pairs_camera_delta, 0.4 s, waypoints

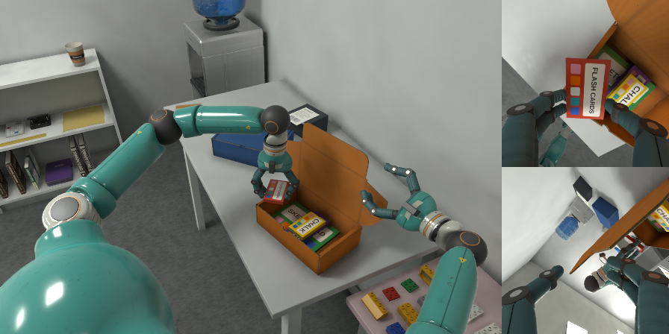R 299 37 923, -48 -52 71, -56 80 21, 63, tips 0 -41 146, 12 39 147, -12 40 146. L 67 72 1095, 3 79 62, 96 14 -24, 52, tips 0 35 145, 12 -33 146, -12 -33 146. Base. Camera 855, -4 -79 -62

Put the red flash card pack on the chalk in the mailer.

R: position x=+0 y=+0 z=+0 rotation rx=+0.0 ry=+0.1 rz=-0.1 grip=+1 thumb thumb_x=+0 thumb_y=+0 thumb_z=+0 index index_x=+0 index_y=+1 index_z=+0 middle middle_x=+0 middle_y=+0 middle_z=+1 | L: position x=+50 y=+28 z=-37 rotation rx=+1.5 ry=+22.3 rz=+17.2 grip=-15 thumb thumb_x=+0 thumb_y=-15 thumb_z=-3 index index_x=+0 index_y=+12 index_z=-2 middle middle_x=+0 middle_y=+12 middle_z=-2 | base forward=+0 left=+0 turn_left=+0.0
